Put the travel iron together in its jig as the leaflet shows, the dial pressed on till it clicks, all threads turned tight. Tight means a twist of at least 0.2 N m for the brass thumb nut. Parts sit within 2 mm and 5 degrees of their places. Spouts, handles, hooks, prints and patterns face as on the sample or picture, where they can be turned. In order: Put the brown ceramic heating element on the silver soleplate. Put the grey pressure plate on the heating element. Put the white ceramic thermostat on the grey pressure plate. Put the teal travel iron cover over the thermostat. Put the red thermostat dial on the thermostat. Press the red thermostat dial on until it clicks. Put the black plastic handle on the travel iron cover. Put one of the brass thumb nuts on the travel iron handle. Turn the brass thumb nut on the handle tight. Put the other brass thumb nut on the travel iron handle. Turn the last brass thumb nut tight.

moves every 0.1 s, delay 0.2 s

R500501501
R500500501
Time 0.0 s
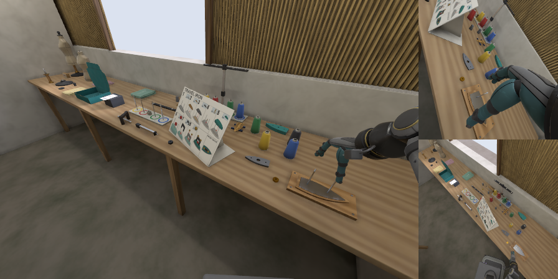C536 R588575329500600500504500600080t513490603i518589604m503590605e552550238

R500496501e500495500
R501490501e500489500
R501483501e500481500
R501477501e500475501
R500471501e500472501
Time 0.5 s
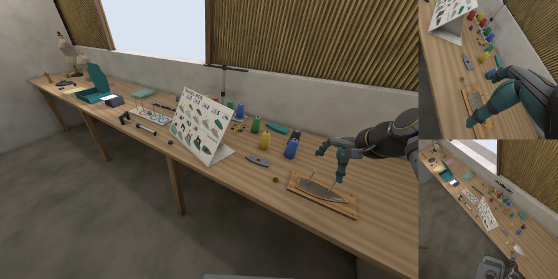C536 R587574329500600500504500600080t513490603i518589604m503590605e552550238

R500468501e500470502
R500467500e500470502
R500469500e500470501
R500471500e500470501
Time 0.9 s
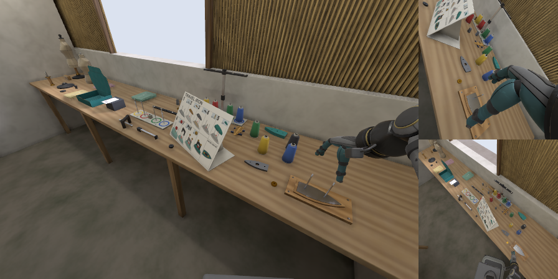C537 R582579327500600500504500600080t513490603i518589604m503590605e546555236

R500472501e500470501
R501473501e500470501
R501472501e500470501
R501471501e500470501
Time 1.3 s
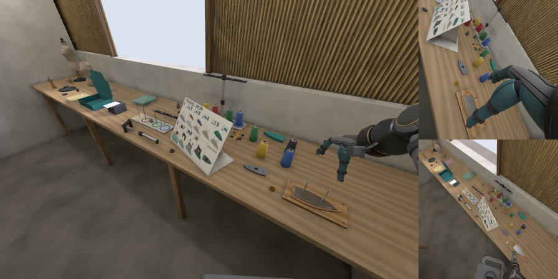C537 R581577332500600500505500600080t513490603i518589604m503590605e544554242

R500472501e500470500
R500472501e500470500
R500472501e500470500
R500472501e500470500
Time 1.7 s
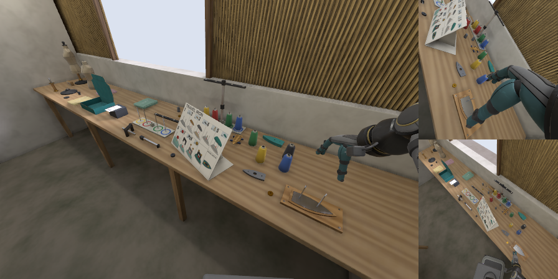C537 R589576328500600500504500600080t513490603i518589604m503590605e553553238

R500472501e500470500
R500472501e500470500
R501472501e500470500
R501472501e500470500
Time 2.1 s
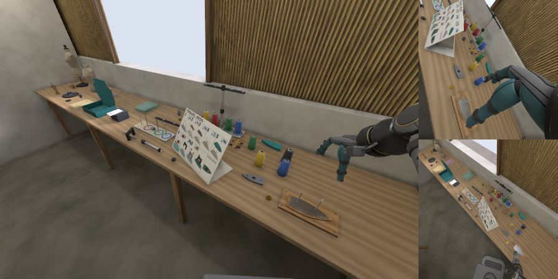C537 R581574327500600500504500600080t513490603i518589604m503590605e545551237

R501472501e500470500
R500473501e500470500
R500475501e500471499
R500481500e500474498
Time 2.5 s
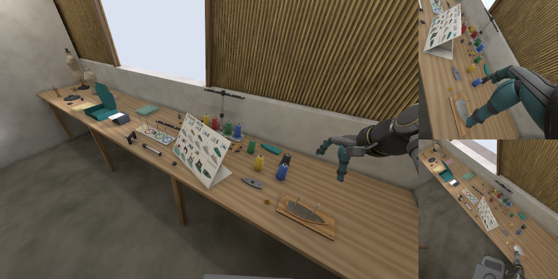C536 R582576328500600500504500600080t513490603i518589604m503590605e546553237

R501487500e500481499
R501494501
hold
hold
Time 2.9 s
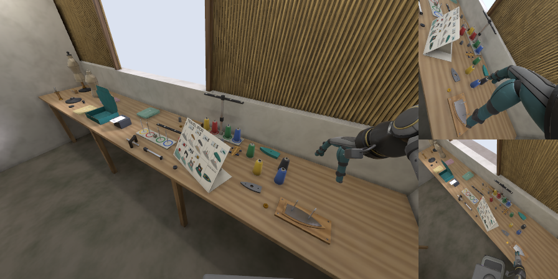C536 R583579328500600500505500600080t513490603i518589604m503590605e546554238

hold
hold
B503503498
B508508493
B514514487
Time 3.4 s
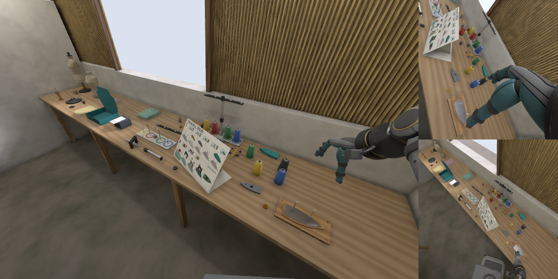C536 R583580328500600500505500600080t513490603i518589604m503590605e546555238

B520520482
B526527477
R499501501 B532532472
B538537467
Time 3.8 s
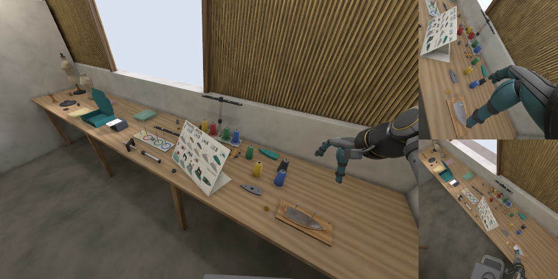C536 R581579329500600500505500600080t513490603i518589604m503590605e544554238

B542541464
B546545460
B549548457
B553550455
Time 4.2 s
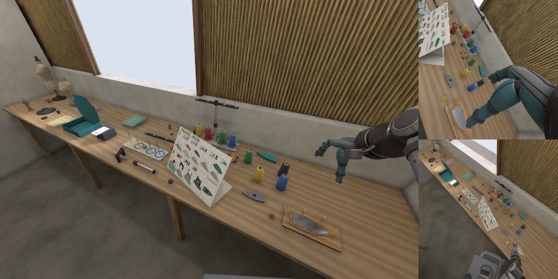C535 R580581332500600500505500600080t513490603i518589604m503590605e543557241

B554552454
B555552452
B555553452
B555552453
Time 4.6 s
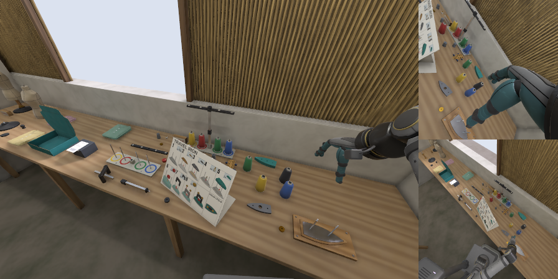C538 R580582327500600500508500600080t513490603i518589604m503590605e540558238

B553551454
B551549456
B548546459
B544542462
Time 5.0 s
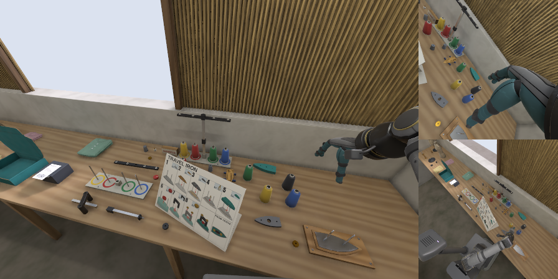C536 R585581331500600500506500600080t513490603i518589604m503590605e547556240

B539538466
B534534470
B529529475
B523523479
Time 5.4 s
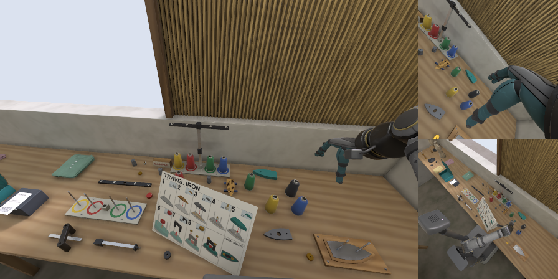C537 R583579331500600500504500600080t513490603i518589604m503590605e547554240

B517517485
B510510491
hold
hold
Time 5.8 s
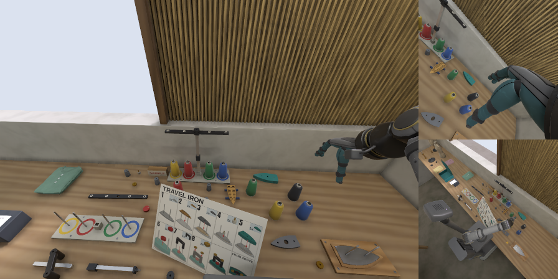C536 R579578329500600500505500600080t513490603i518589604m503590605e543553238

hold
hold
hold
hold
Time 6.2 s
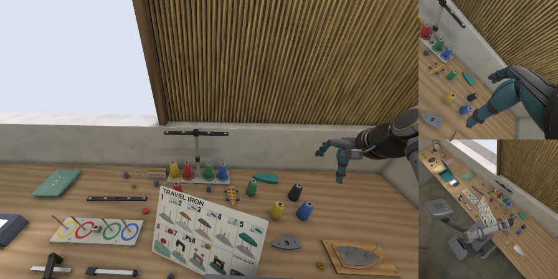C536 R582579327500600500505500600080t513490603i518589604m503590605e545554236

R501503502
R503510509500504500500t500506501i500494501m500494500
R506520518500508500500t500511501i500489501m500488500
R509533531500513500500t500508501i500488501m500488500
R511543541500518500500t500505500i500496500m500495500
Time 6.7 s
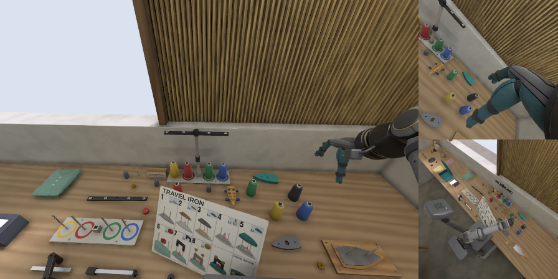C536 R582580327500600500505500600080t513491604i518588605m503589605e545554237

R510554550500522500500t500505500i500497500m500496500
R508562556500526500500t500514501i500493501m500496500
R504568559500528500500t500502500i500499500m500498500
R500570560500530499500t501514500i500492500m500495500
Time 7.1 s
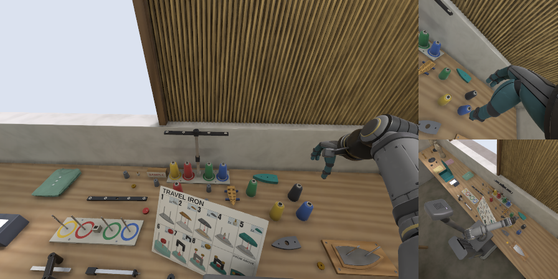C536 R585590338500600500522500598065t513500605i518578606m503578605e544552244

R492572559501530499500t500496499i500502499m500501500
R485572557501530499500m500501500
R477573553502530500500m500502500
R470572550501530500500
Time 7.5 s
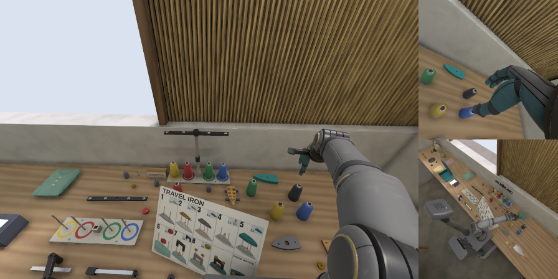C536 R586611355500600499550501587049t513510605i518571606m503574605e543551262

R461571546501531500500
R453567542501531499500e463534565
R442559537501532499500
R432548531501534499500
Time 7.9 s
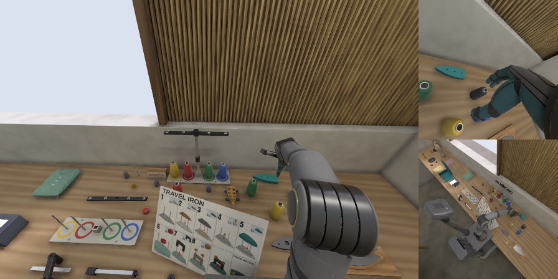C536 R578632371499600499575502566059t513503604i518575605m503576605e540557282

R422533524501534499500
R417524516501533499500
R418527510501530499500
R425539505501526500500
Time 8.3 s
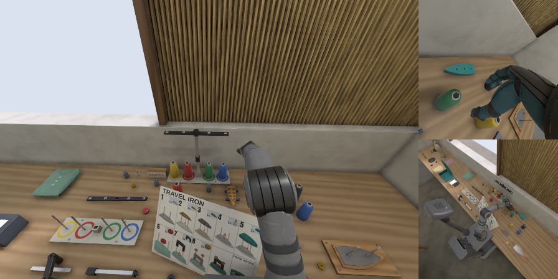C536 R559648381500600499593501537059t513503604i518575605m503576605e527569299

R443558502500520500500
R462572500500513500500
R478574499500508500500
R487566498500504501500
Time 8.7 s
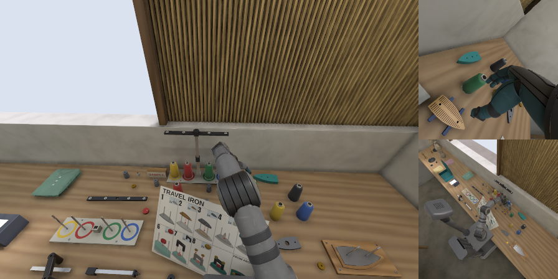C536 R536659384500600500600500508059t513503604i518575605m503576605e516583307

R493551499
R497537499
R499522500
hold
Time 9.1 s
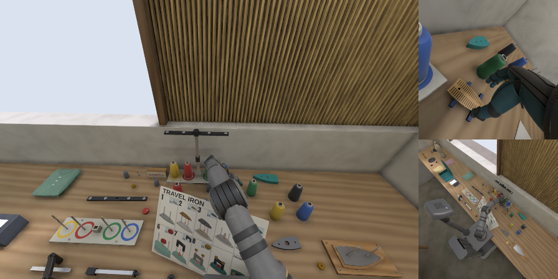C536 R530679384500600500600500501059t513503604i518575605m503576605e512597312

R501505500
R501502500
hold
hold
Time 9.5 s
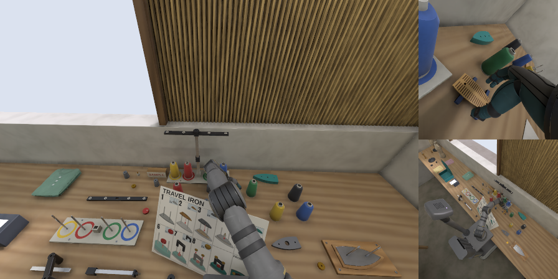C536 R529685384500600500600500501059t513503604i518575605m503576605e512600313

hold
hold
R501501500
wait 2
R505507500
R508513501
R510517501
R510517501
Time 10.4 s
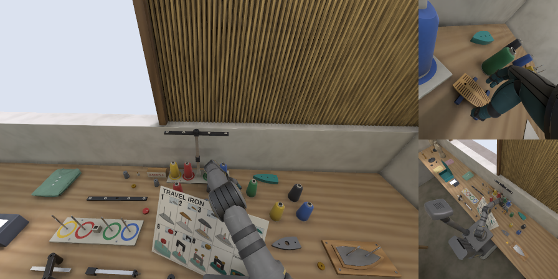C536 R530685384500600500600500501059t513503604i518575605m503576605e512600313

R507512501
hold
R502504500
hold
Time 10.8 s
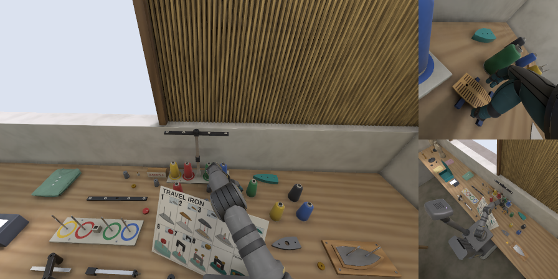C536 R532690384500600500600500501059t513503604i518575605m503576605e513603314

hold
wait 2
R501503500
R501505500
R501508500
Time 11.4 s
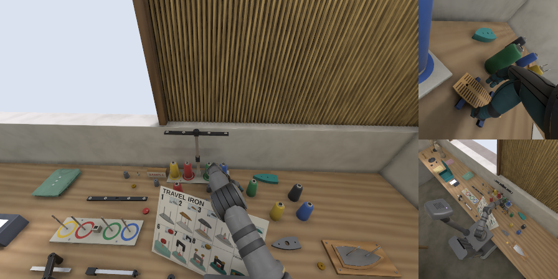C536 R532690384500600500600500501059t513503604i518575605m503576605e513604314

R501509500
R500509500
R500508500501501500500
R500506500
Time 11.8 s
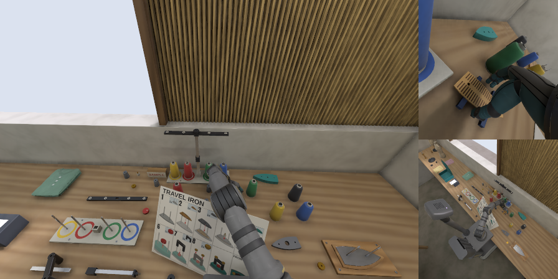C536 R532692384500600500600500501059t513503604i518575605m503576605e513605314

hold
R501502500500500500500
hold
hold
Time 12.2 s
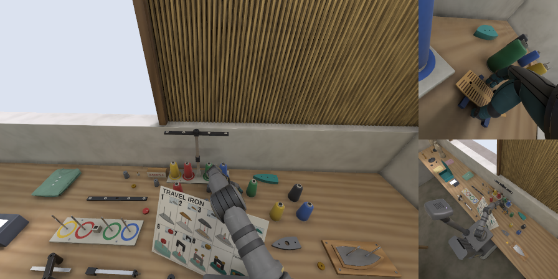C536 R532694384500600500600500500059t513503604i518575605m503576605e513606315

hold
Rt500507500i500494500m500495500
hold
Rm500495500
Rt500505500i500495500m500495500
Rt500505500i500495500m500495500
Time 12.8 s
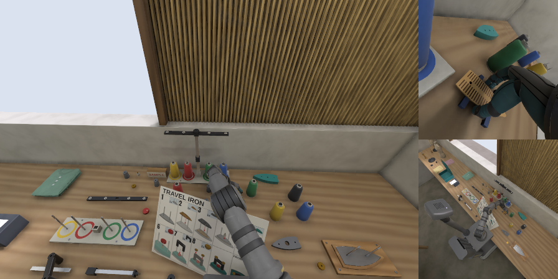C536 R532694384500600500600500500050t513508604i518570605m504572605e513606315

Ri500495500m500495500
Rt500499500i500501500m500495500
Rt500504500i500497500m500499500
Rt501515498i500491499m500496499
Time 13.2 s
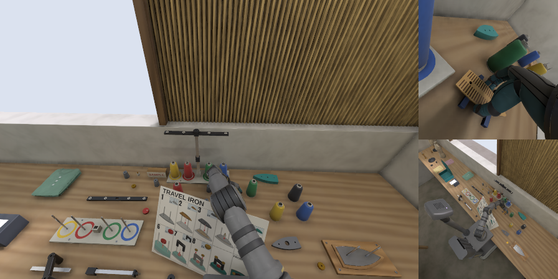C536 R532694384500600500600500500044t513510604i518568605m504567605e513606315

Rt502526495i499484497m500493498
Rt502528493i499482496m500491497
Rt502528493i499481496m500490497
R501494500t502528493
R501482500
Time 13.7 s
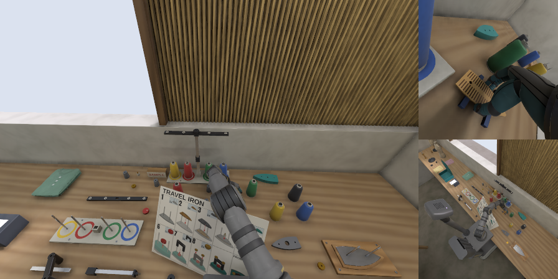C536 R532694384500600500600500500041t513512604i517567605m503566605e513606315

R501465500
R500449500
R501434500
R502422500
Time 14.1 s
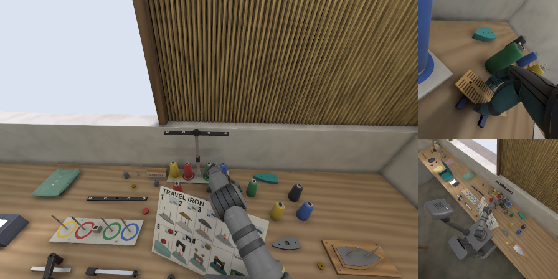C536 R532690384500600500600500500041t513512604i517566605m503566605e513603314

R508415501500499500500
R515413503500496500500
R529420506500492500500
R547432508500486500500
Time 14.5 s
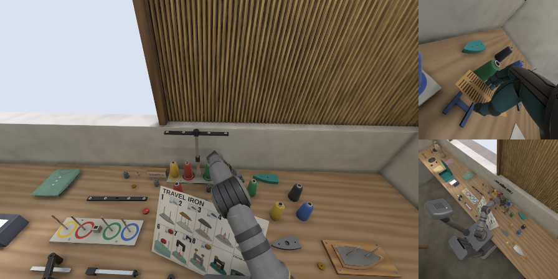C536 R533668384500600501600500501041t513512604i517566605m503566605e514590310

R565452509500480500500
R580472509500475500500
R588488507500471499500
R592496504500469499500
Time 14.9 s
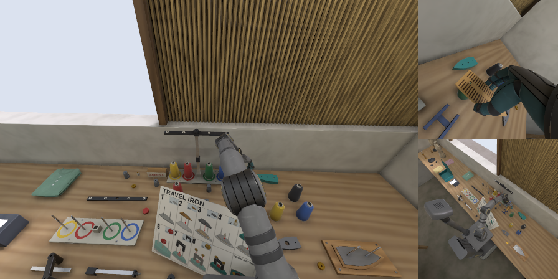C536 R544645387499600501599500513041t513512604i517566605m503566605e520578305

R592500496500467499500
R591501486500465500500
R587501474500463500500
R581501463500461500500
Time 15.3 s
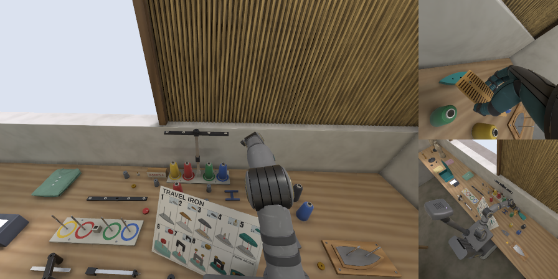C536 R571642388500600500590500543041t513512604i517566605m503566605e533571302

R573500453501460500500
R563500443501460499500
R554500435501461499500e554486443
R543504429501462499500e546490441
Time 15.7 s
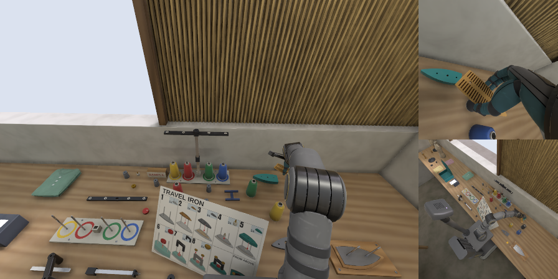C536 R596643379498600499567502575041t513512604i517566605m503566605e551564293

R534509427501463499500
R524517434501468500500
R516522444501474500500
R508524459501482501500t501528492m501491498
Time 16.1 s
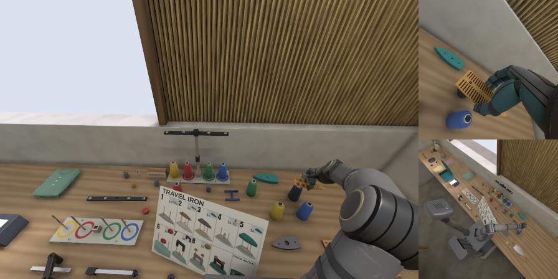C536 R611644358500600499532501595041t513512604i517566605m503565605e566560276

R505521472500488500500
R502514484500493500500
hold
R500504497
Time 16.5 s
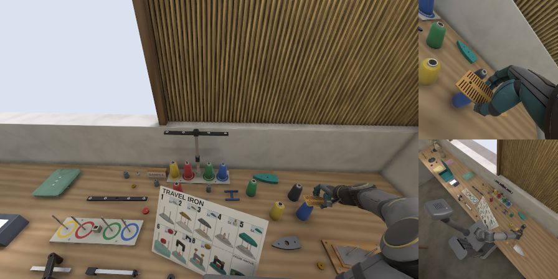C536 R615650343500600500509500600041t512513604i517566605m504566605e574561266

hold
hold
hold
hold
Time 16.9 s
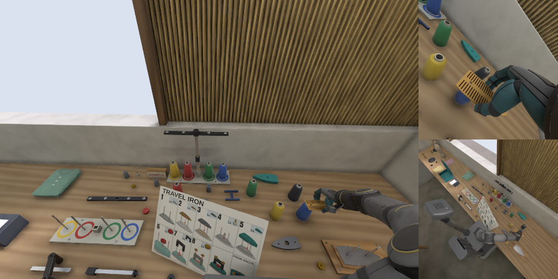C536 R615652341500600500506500600041t511513604i517566605m504566605e575562265

hold
R500502501
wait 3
Rt503528493i500481496m500490498
R499501500 B495494500
B487484500
R501501499 B476472501
B468463501
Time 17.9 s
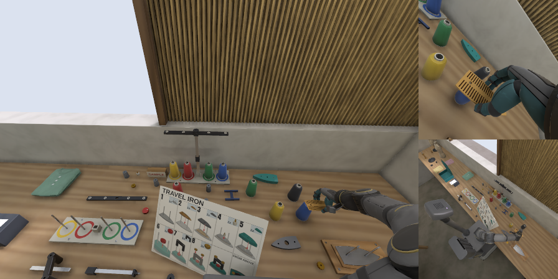C536 R615652341500600500506500600041t511513604i518566605m504566605e576562264

B462455501
B460452501
Rt504528493 B459451501
B462454501
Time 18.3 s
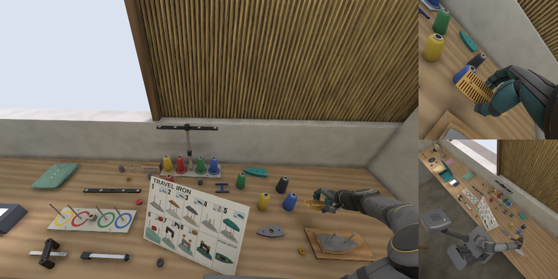C536 R620657340500600500506500600041t511513604i518566605m504566605e578568266

B466460501
B474469501
B483480501
hold
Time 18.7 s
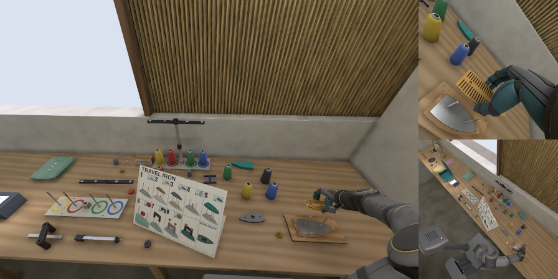C536 R619651344500600500504500600041t512512604i518566605m504566605e578561268

hold
hold
hold
hold
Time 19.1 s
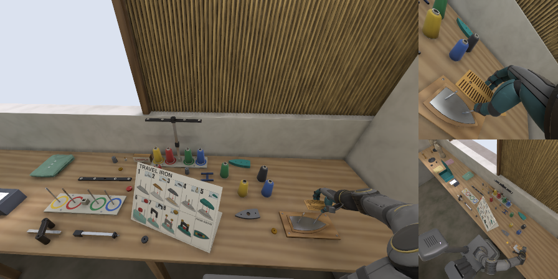C536 R617655340500600500506500600041t512512604i518566605m504566605e578566264

hold
hold
R500510501
R500519500500501501500
R499529500
